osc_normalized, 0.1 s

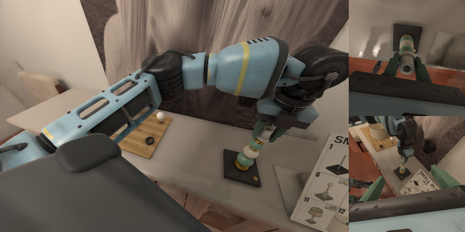R 406 -277 467, 36 75 -56, 93 -22 31, 110. L 508 -40 216, 1 0 -100, 21 -98 0, 37. Base. Head 35 41. Camera 150 49 504, 62 44 -65, 58 -82 0

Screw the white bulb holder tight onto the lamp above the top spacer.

[0.000, 0.000, 0.000, 0.000, 0.000, 0.000, -1.00, 0.000, 0.000, 0.000, 0.006, -0.012, -0.305, 0.51, 0.000, 0.000, 0.000, 0.000, 0.000]
